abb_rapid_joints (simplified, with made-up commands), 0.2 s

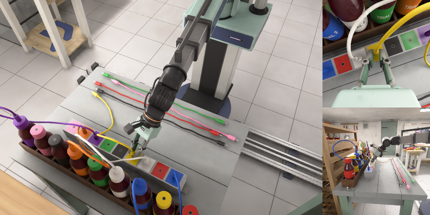R joints -5 84 91 88 -16 -51 28, 809 13 887, 56 -18 -81, -29 -96 1, 15. Torso joints 650. Base. Camera 1108 287 1666, -52 -29 -80, -48 88 -1
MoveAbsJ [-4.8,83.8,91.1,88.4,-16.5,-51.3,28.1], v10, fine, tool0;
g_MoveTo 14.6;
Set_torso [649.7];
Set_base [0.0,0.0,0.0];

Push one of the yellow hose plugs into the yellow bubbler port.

MoveAbsJ [-4.7,82.4,93.8,91.0,-16.3,-50.9,28.4], v60, fine, tool0;
g_MoveTo 0.0;
Set_base [0.0,0.1,0.0];
